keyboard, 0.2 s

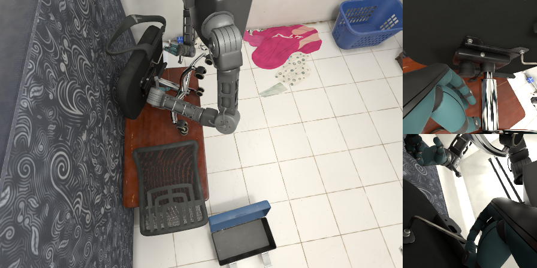R -209 1095 920, -88 -48 -5, 36 -59 -72, 0, tips 17 38 106, 19 51 109, 7 45 63, -10 43 56. L -190 1143 676, 53 62 58, 82 -55 -17, 22, tips 15 -29 124, 21 -66 126, 4 -66 125, -12 -66 122. Base. Camera 1839, 1 94 34, 100 -1 0

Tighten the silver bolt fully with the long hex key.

R> d2 f9 w6 k6 q1 j2
